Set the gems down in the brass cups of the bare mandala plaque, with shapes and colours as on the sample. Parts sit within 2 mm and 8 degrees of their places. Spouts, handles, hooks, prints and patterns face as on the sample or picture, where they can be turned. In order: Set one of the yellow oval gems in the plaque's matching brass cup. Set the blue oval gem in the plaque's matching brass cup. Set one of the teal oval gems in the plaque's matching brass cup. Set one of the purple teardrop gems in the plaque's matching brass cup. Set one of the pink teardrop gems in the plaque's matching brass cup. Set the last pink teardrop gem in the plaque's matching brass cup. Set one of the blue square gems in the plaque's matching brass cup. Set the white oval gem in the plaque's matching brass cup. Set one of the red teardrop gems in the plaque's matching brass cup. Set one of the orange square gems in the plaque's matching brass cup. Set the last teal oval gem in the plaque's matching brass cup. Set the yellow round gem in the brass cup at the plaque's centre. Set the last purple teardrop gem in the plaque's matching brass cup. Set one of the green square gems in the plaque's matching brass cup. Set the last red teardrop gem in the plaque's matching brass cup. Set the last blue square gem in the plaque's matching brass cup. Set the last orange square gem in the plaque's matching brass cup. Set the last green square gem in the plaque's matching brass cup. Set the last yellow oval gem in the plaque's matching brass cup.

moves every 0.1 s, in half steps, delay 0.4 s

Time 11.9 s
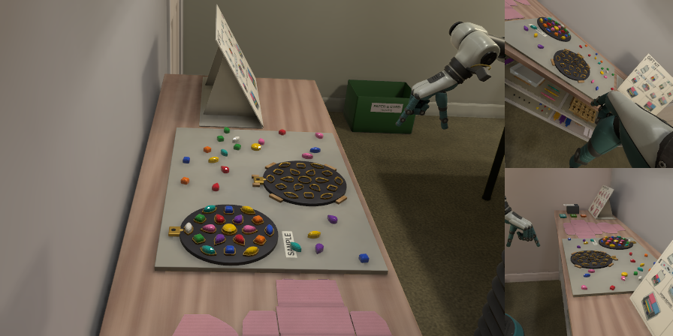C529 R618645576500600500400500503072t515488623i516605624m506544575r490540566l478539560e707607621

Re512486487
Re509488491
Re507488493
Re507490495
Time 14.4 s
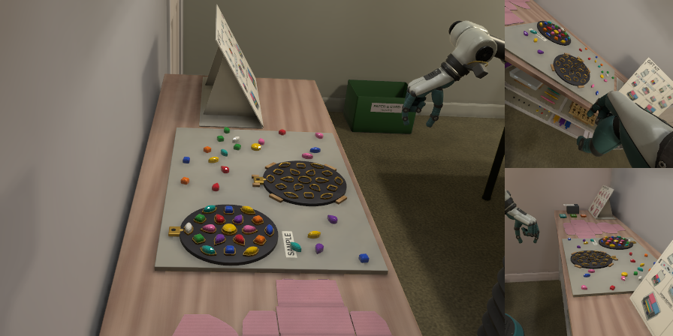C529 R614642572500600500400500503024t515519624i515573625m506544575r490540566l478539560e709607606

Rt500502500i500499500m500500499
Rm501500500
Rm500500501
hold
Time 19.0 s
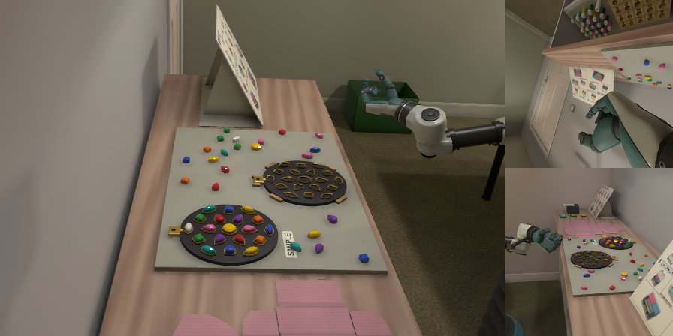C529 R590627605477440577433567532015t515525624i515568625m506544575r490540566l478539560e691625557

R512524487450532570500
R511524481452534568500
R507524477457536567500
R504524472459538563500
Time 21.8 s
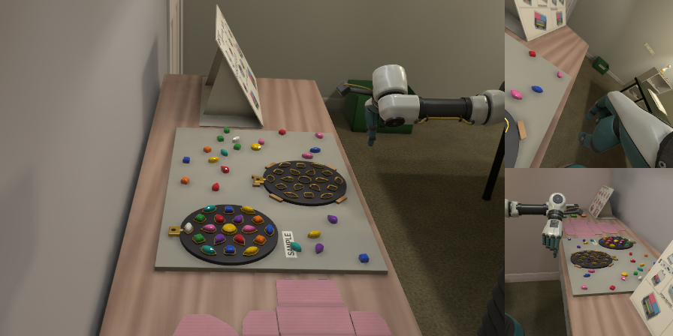C529 R586655574506600505514495599015t515525624i515568625m506544575r490540566l478539560e660609539

R501498494
hold
hold
hold
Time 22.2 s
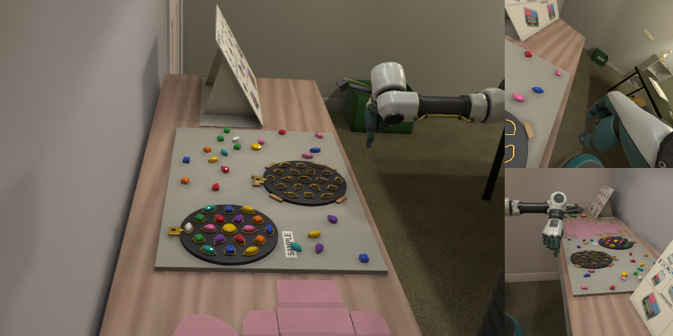C529 R585655571501600501523499597015t515525624i515568625m506544575r490540566l478539560e659608539

hold
hold
R504496499
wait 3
B500500501
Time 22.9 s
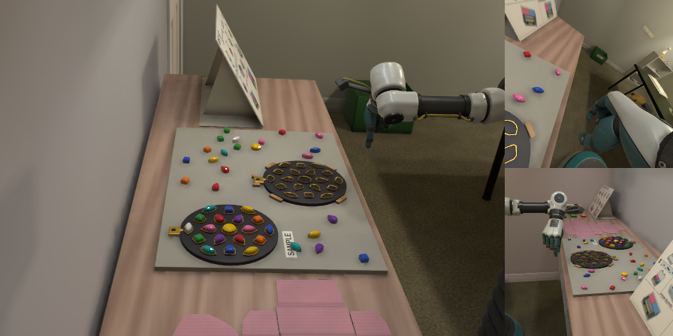C529 R585656571500600500524500597015t515525624i515568625m506544575r490540566l478539560e659608538

B503500507
B508500520
B513500535
B518501547
B522501558
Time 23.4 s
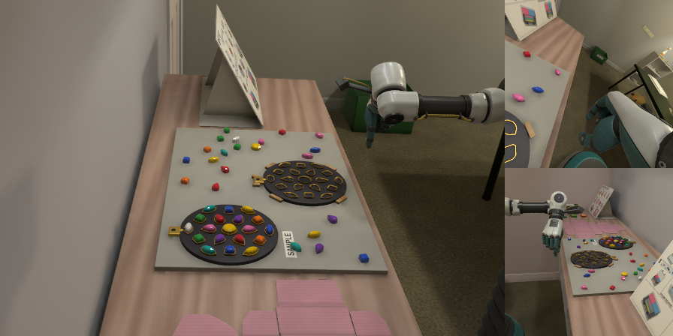C529 R585655571500600500524500597015t515525624i515568625m506544575r490540566l478539560e659608538

B525501566
B526501570
B527502572
B527502572
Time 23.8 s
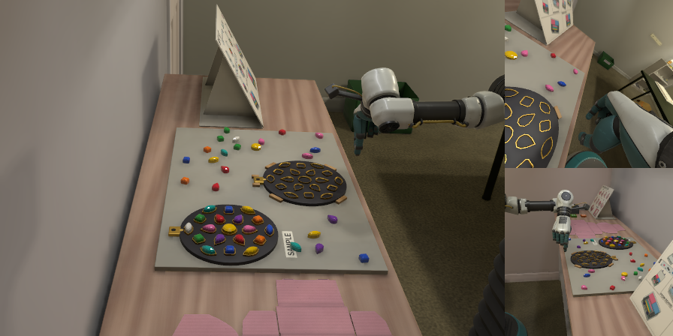C529 R573655556500600500512500599015t515525624i515568625m506544575r490540566l478539560e651608533

B526502568
B523501562
B519501552
B515500540
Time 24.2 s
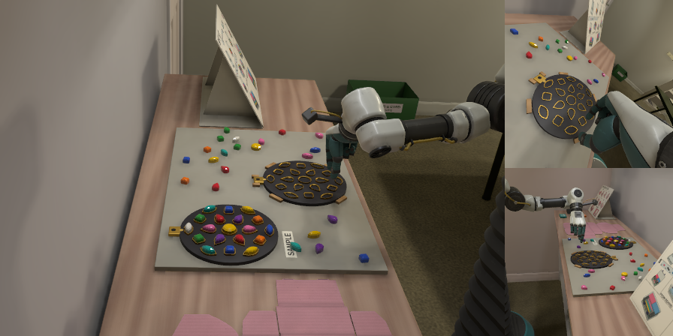C529 R553656524500600500491500600015t515525624i515568625m506544575r490540566l478539560e636608519

B510500527
B505500513
hold
hold
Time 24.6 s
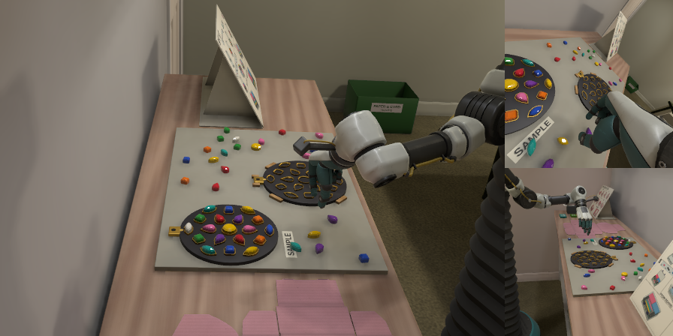C529 R543656496500600501474500597015t515525624i515568625m506544575r490540566l478539560e625608505

hold
hold
hold
hold
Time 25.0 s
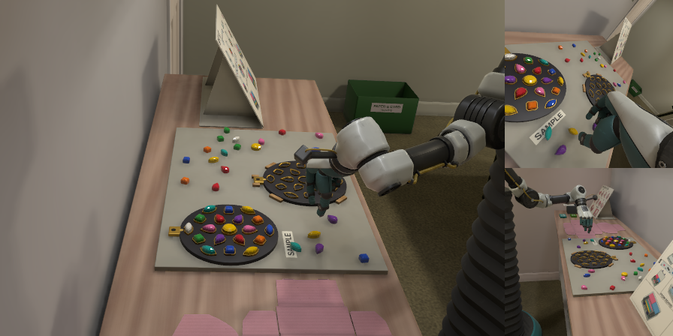C529 R542655490500600500470500596015t515525624i515568625m506544575r490540566l478539560e623609500

hold
hold
R504508497
R503520494
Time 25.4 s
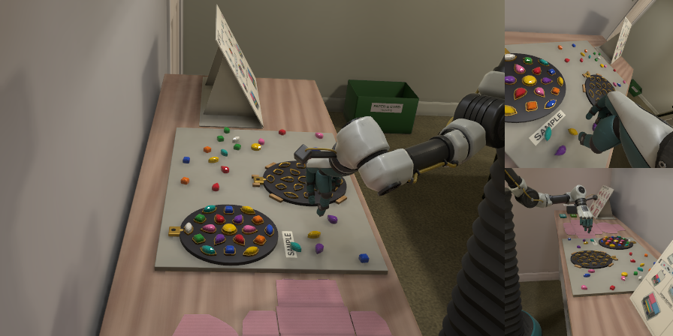C529 R542656490500600500470500596015t515525624i515568625m506544575r490540566l478539560e622608500

R503526492
R503520492
R505512495
R504504497
R502500500
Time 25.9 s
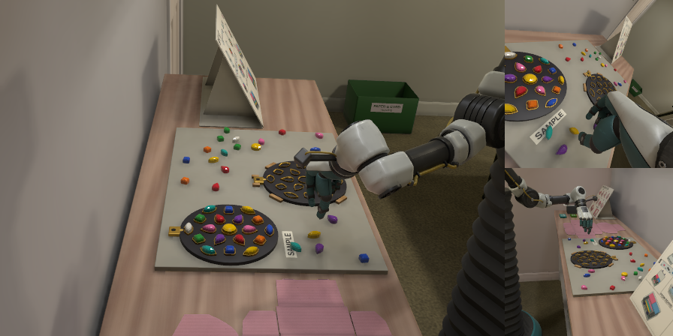C529 R542658489500600500470500595015t515525624i515568625m506544575r490540566l478539560e622608500

R502498500
hold
hold
R507514507500502502500
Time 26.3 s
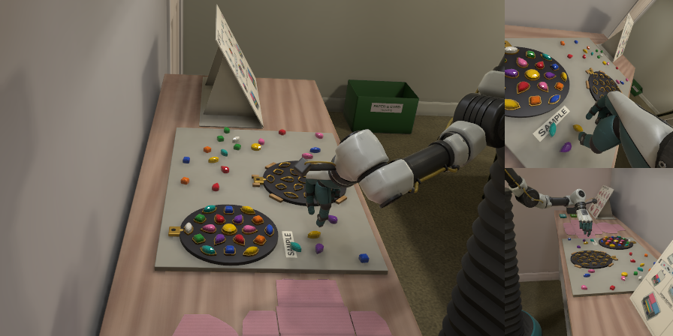C529 R542661489500600500470500596015t515525624i515568625m506544575r490540566l478539560e622608500

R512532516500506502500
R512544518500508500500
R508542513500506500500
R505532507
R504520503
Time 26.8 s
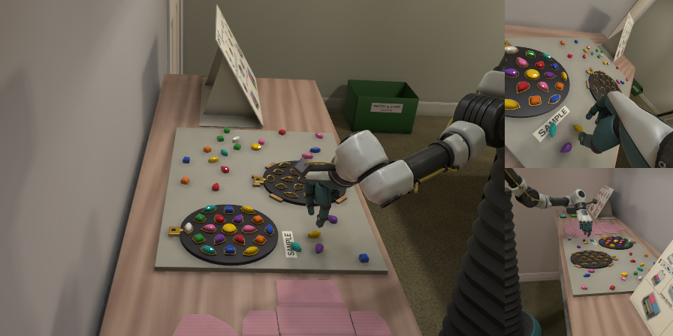C529 R542662489500600500471500596015t515525624i515568625m506544575r490540566l478539560e622608500

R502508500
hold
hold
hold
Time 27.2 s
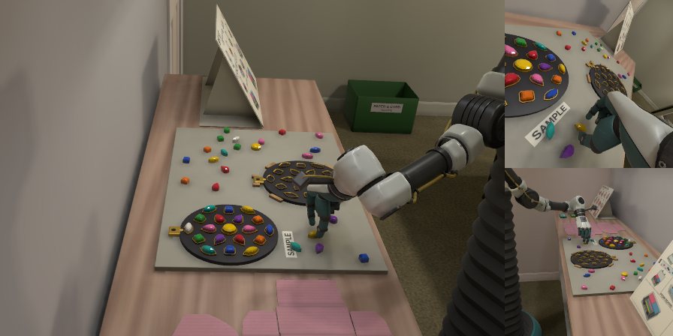C529 R544671492500600500475500597015t515525624i515568625m506544575r490540566l478539560e622609502

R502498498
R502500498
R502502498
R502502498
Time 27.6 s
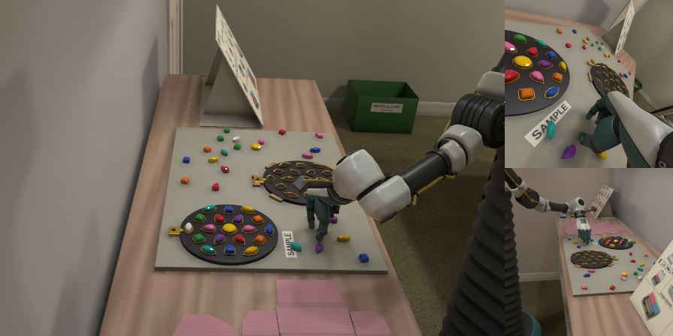C529 R544672492500600500474500597015t515525624i515568625m506544575r490540566l478539560e622609502

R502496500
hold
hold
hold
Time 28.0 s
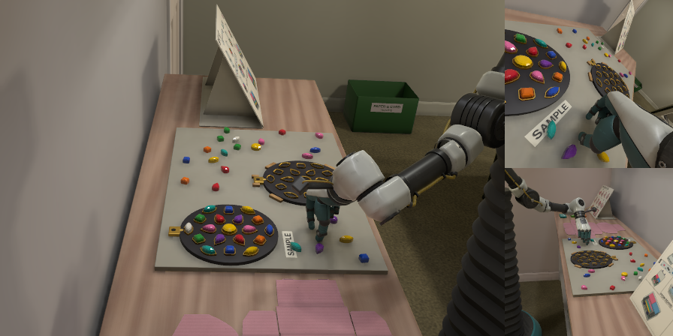C529 R544673492499600500475500597015t515525624i515568625m506544575r490540566l478539560e622609502

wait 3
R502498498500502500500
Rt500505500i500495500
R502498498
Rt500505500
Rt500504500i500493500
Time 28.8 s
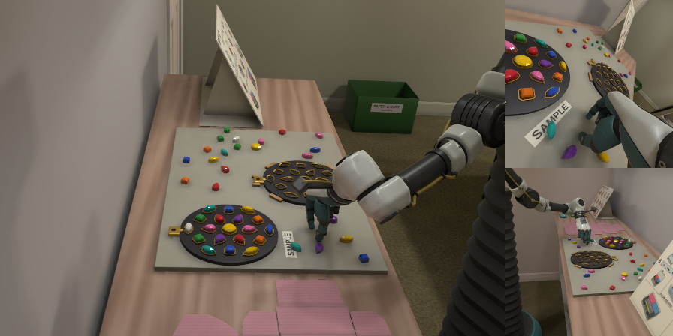C529 R544673492500600500474500597015t515526624i515568625m506544575r490540566l478539560e622609502

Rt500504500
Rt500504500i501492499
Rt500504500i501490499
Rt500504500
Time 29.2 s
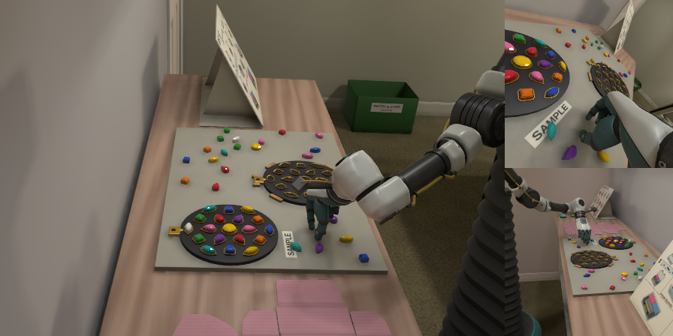C529 R544673492500600500475500597010t515530624i515566626m506544575r490540566l478539560e621608502

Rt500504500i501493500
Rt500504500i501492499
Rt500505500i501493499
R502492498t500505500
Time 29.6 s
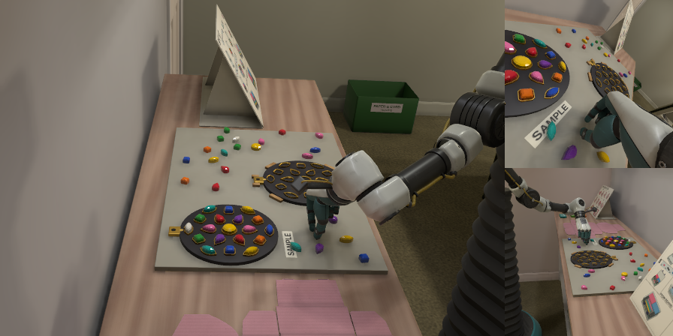C529 R544673492499600500475499597002t515535624i515561626m506544575r490540566l478539560e621608502

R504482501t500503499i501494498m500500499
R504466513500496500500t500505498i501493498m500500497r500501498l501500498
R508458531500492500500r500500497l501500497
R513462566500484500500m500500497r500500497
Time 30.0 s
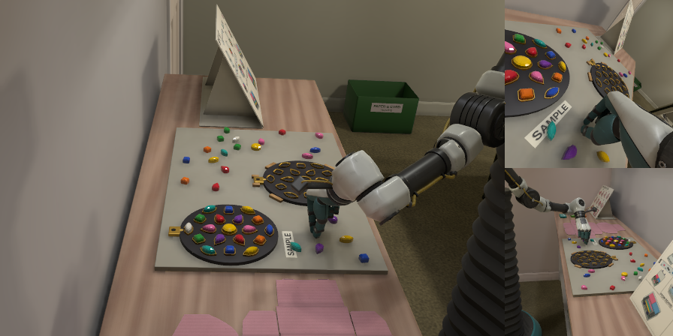C529 R544673492500600500475500597000t515539625i516555626m506544575r490540566l478539560e621608502

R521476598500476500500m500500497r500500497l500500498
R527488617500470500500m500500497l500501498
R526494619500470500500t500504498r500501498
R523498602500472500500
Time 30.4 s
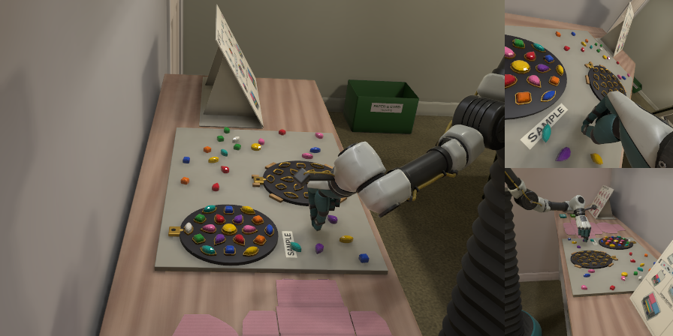C529 R544668494500600500473500596000t515541624i517552626m506544572r490540564l479539558e624611504

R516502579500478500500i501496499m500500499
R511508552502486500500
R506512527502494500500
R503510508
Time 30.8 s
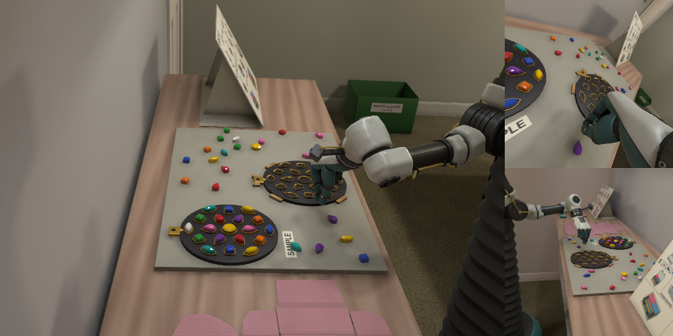C529 R549665515500600499456501590000t515540624i517551626m506544569r490540562l479540555e635622521

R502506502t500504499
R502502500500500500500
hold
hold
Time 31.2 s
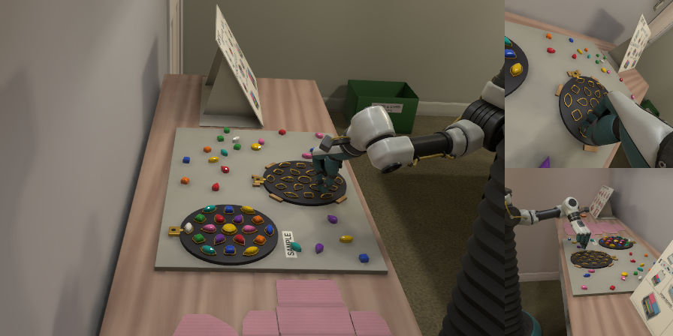C529 R551667527500600500446500584000t515540624i517551625m506544568r490541561l479540555e641625533

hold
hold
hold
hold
